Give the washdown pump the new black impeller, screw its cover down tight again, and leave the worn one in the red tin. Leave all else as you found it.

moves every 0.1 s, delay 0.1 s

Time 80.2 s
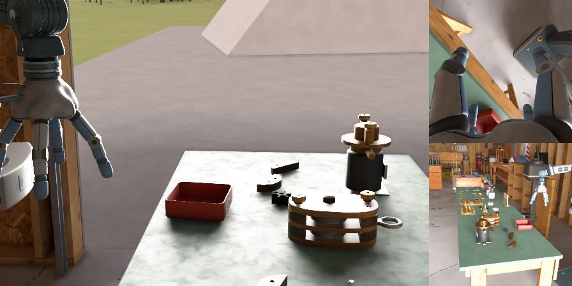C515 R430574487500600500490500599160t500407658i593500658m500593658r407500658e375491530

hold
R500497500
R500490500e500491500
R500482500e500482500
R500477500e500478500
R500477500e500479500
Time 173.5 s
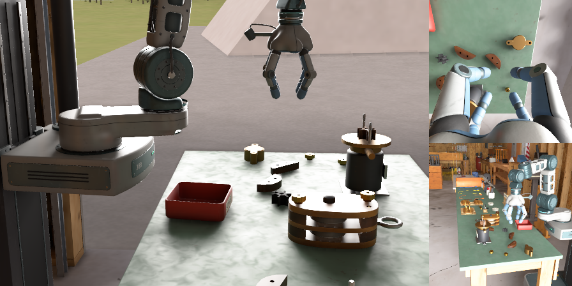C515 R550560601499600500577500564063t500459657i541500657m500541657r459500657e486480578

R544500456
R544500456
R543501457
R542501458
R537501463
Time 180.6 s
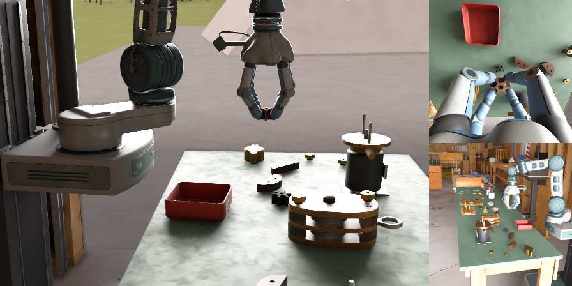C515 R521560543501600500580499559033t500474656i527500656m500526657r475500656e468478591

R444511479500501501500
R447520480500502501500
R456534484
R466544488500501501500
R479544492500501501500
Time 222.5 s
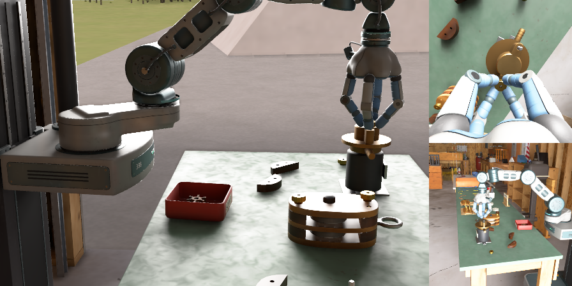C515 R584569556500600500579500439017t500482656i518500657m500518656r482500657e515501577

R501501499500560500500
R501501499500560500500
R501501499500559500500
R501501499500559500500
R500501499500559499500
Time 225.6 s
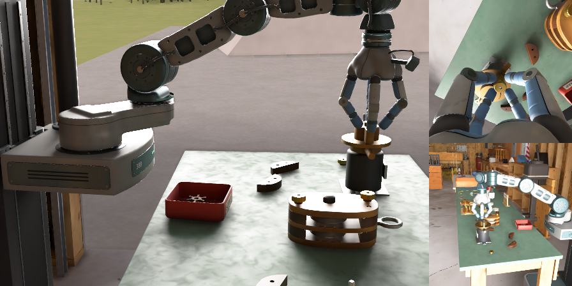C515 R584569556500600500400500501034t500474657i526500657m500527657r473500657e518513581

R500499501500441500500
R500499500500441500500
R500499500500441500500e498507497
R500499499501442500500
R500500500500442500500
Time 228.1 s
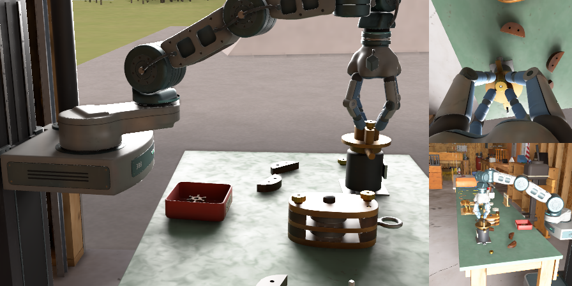C515 R584569556501600499436501577034t500473657i527500657m500527657r473500657e521513566

R500500499501441501500e506498489
R499500500500441501500e503498495
R499500501500442500500e502500496
R500500500500457500500
R500500499501480500500
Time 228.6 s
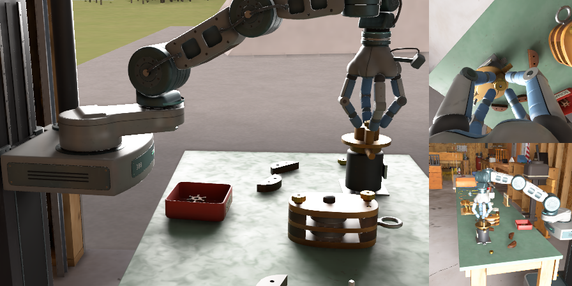C515 R584569556500600499401500487034t500473657i527500657m500527657r473500657e523513562

hold
hold
Ri499500500m500499500r501500500
Rt500510500i490500500m500495500r510500500
hold
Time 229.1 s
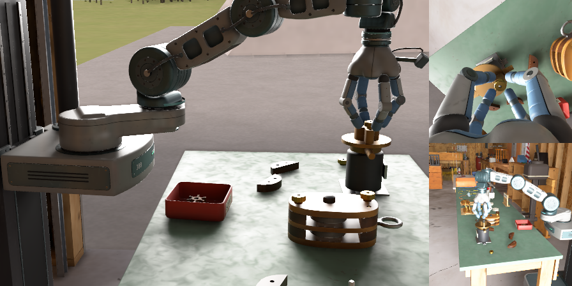C515 R584569556500600500401500483031t500475657i525500657m500525657r475500657e523512561

Rt500505500i495500500m500495500r505500500
Rt500499500i499500500m500495500r500500499
Rm500495500
Rt500513494i483500491m500485492r518500491
Rt500522488i469500481m500472482r532500482
Rt500522488i469500481m500472481r531500482
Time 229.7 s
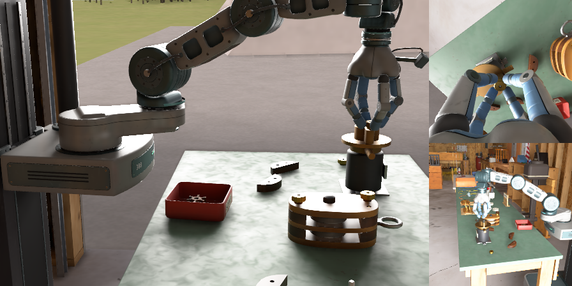C515 R584569556500600500401500483019t500481657i519500657m500519657r481500657e523512561

R500500500500515500500t500520489i471500482e495501508
R500499500499539500500m500473483
R500499500499554500500t500520489i470500481m500471481r531500481
R500499500500559500500t500523487i466500477m500468478r534500477
R500499500500560500500t500525485i463500474m500465475r538500474
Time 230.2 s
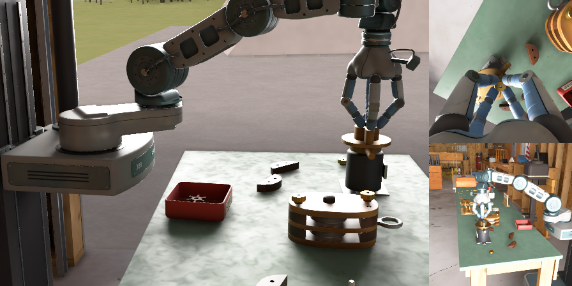C515 R584569556500600500408500540017t500482657i518500657m500518657r481500657e520512566

R501499500499559500500t500526484i462500472m500463473r539500472
R501499500499559500500
R501499500499559500500m500464473
R501499500500559500500
R501499500500558500500
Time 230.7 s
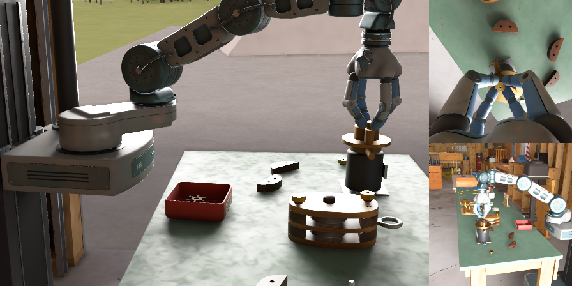C515 R584569556500600500494500600017t500482656i518500657m500518656r482500656e516512573

R501499500499558500500
R501499500499559500500
R501499500500559500500
R501499500500559500500e500490505
R501499499500558500500e498484501
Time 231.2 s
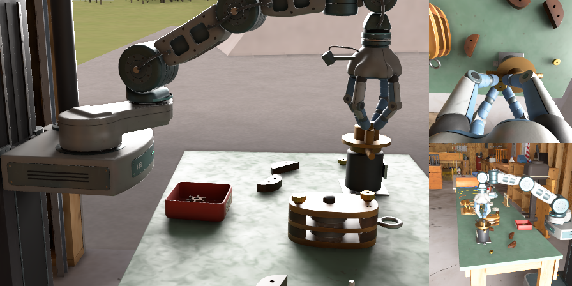C515 R584569556500600500586500551017t500482656i518500657m500518656r482500656e516510578

R501499499500558500500
R501500499500559500500
R500499499500559500500e500503500
R500499499500559500500
R500499499500559500500
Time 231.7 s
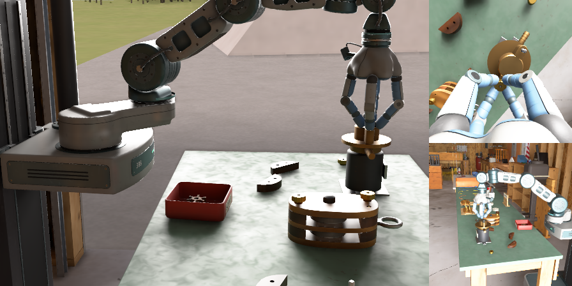C515 R584569556500600500585500448017t500482656i518500657m500518656r482500656e515507578

R500499499500559500500
R500499499500559500500i462501472m501465474r538501472
R500499499500559500500i462501472m501465474r539501472
R500499499500559499500i462501472m501465474r539501472
R500499499499559499500i462501472m501465474r539501471e499501502
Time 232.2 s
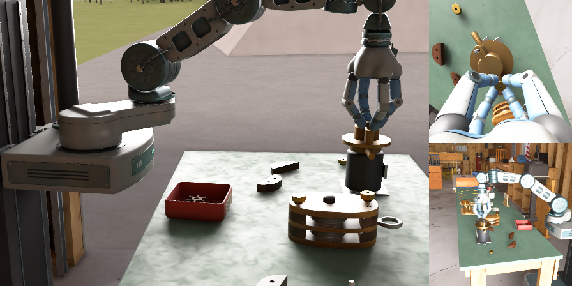C515 R584569556500600500493500400017t500482656i518500657m500518656r482500656e515506578

R500499499500559500500i462501472m501465474r539501471
R500499499500559500500i462501472m501465474r539501471
R500499499500559500500i462502472m501465474r539501471
R500499499500560500500i462502472m501465474r539502471
R500500500500560499500i462502472m501465474r539502471
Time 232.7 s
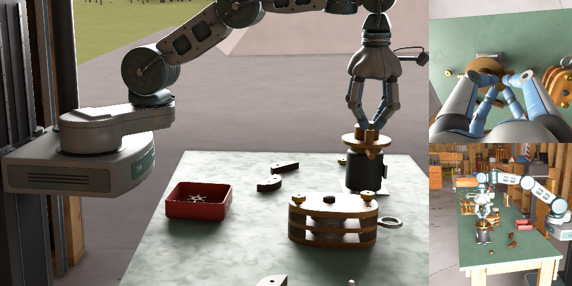C515 R584569556500600500408500460017t500482656i518500657m500518656r482500657e517513580

R500500500500559499500i462502472m501465474r539502471
R500499500500558500500i462502472m501465474r539502471e512494505
R500500500499543501500i462502472r539502471
R500500500499520501500i462502472m501465474r539502471
Ri462502472m501465474r539502471
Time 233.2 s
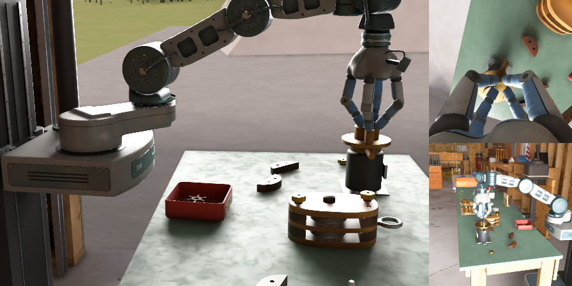C515 R584569556500600500414500550017t500482656i518500657m500518656r482500656e521513582

R500499500500500500500t500523487i465502476m501468479r536502475
Rt500518491i472502483m501475485r529502482
Rt500520489i470502480m501472482r532502479
R500500500500499500500t500510495i484501492m501486493r516501492
R500500500500498500500t500500499i500500499m500501500r499500500
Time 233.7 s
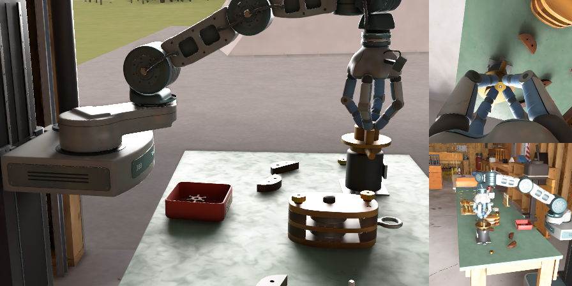C515 R584569556500600500414500551018t500482657i518500657m500519657r481500657e521513582

R500500500500495500500t500498500i502500500m500502500r498500500
R500500500500490500500t500496500i504500500m500504500r496500500
R500500500500476500500t500494500i506500500m500506500r494500500
R500500500500457500500t500494500i507500500m500506500r494500500
R500500500500446500500i505500500m500504500r496500500
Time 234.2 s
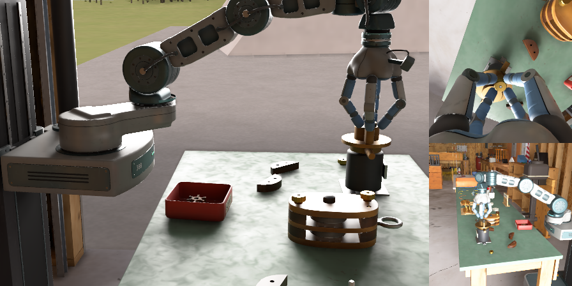C515 R584569556500600500401500516031t500475657i525500657m500525657r475500657e520513582

R500499500500442500500
R500499500500442500500
R500500500500442500500
R500500499500443500500
R500499499500443499500t500500501e498505500
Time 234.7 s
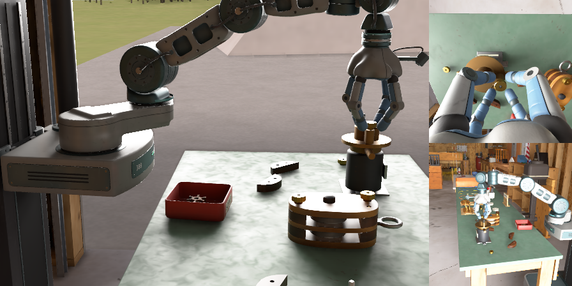C515 R584569556500600500439499421035t500473657i527500657m500527657r473500657e516511580

R500499499501442500500
R501500501500442500500
R500500499500443500500
R500499499500443500500
R500500501500442500500
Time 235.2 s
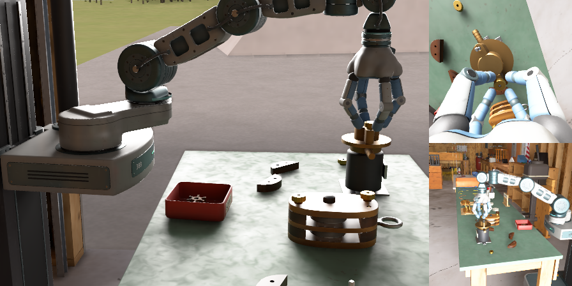C515 R584569556500600500540500408035t500473658i527500657m500527657r473500657e516514578

R500501500500442500500
R499500499500442500500
R499501500500442500500
R500501500501443501500e501496497
R500500500501443501500e498496508
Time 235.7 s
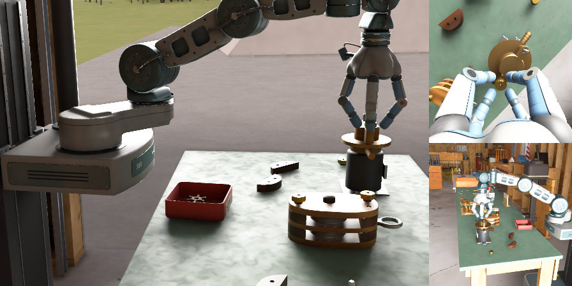C515 R584569555500600500600500492035t500473658i527500657m500527657r473500657e516513573

R500499501500442500500e497498512
R500499501500442500500e499501511
R500499499500442500500
R500500500499442500500e500504502
R500499499499442500500e500504507
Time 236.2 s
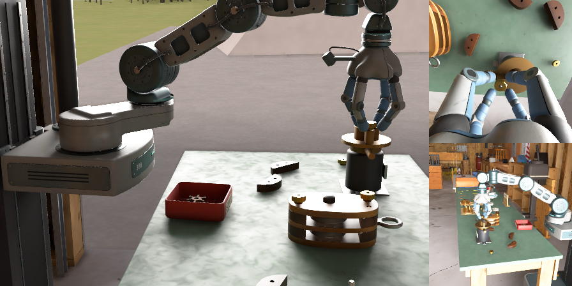C515 R584569555500600500555500584035t500473658i527500657m500527657r473500657e516512576

R500499502499442500500
R501499501500442500500
R500500499500442500500e500502499
R500500499500442500500e500502506
R500500501500442500500e501506507
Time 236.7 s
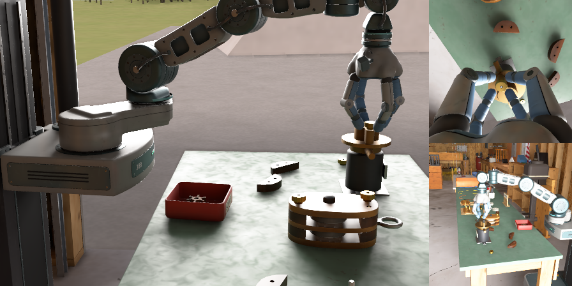C515 R584569556500600500452500588035t500473658i527500657m500527657r473500657e516512577

R500499501500442500500
R500499500500442500500e501499485
R500499499500442500500e506501475
R500501499500442500500e512498469
R499502500501457500500
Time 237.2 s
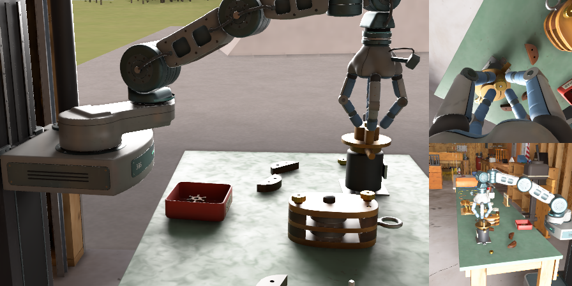C515 R584569556500600498400500500035t500473658i527500657m500527657r473500657e519514570

R498501499502480500500
hold
hold
hold
hold
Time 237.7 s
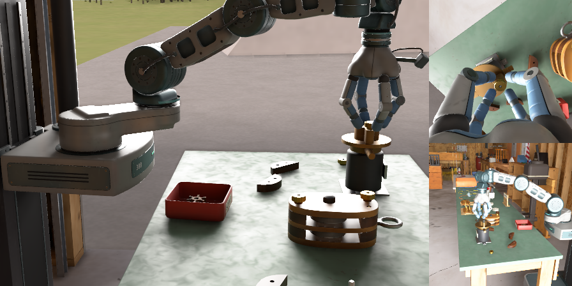C515 R584569556500600500402500482035t500473658i527500657m500527657r473500657e519513567

Rt500506500i494500501m500494501r506500501
Ri490500501m500490501r510500501
Rt500506499i493500500m500494500r506500500
R500500500t500506500i494500500m500494500r506500500
Rt500507497i491500495m500490495r510500495
Rt500513493i479500488m500479488r522500488
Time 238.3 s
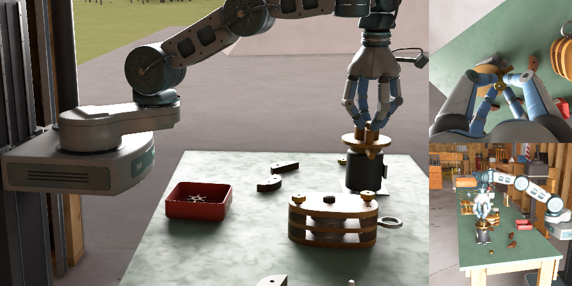C515 R584569556500600500402500483021t500480658i520500658m500520658r479500658e519512567

R500500500500505500500t500515491i476500485m500475485r525500485e502501497
R500500500500526500500t500513493i480500488m500479488r522500487e501502499
R500499500500548500500t500514492i478500487m500478486r523500486
R500499500500558500500t500516491i475500484m500473483r527500483
R500499500500559500500t500519488i470500480m500469479r531500479
